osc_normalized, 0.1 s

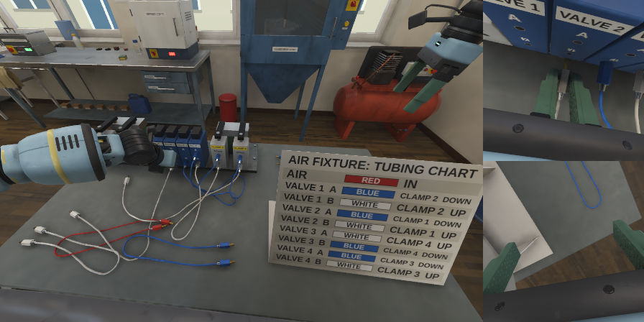R 621 -363 1190, 6 17 -98, 95 -31 0, 110. L 594 306 913, 52 0 -86, 0 -100 0, 15. Base. Head 5 44. Camera 167 7 1372, 72 6 -69, 9 -100 0

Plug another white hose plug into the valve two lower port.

[0.000, 0.000, 0.000, 0.000, 0.000, 0.000, -1.00, 0.013, -0.004, -0.003, 0.000, 0.000, 0.000, 1.00, 0.000, 0.000, 0.000, 0.000, 0.000]
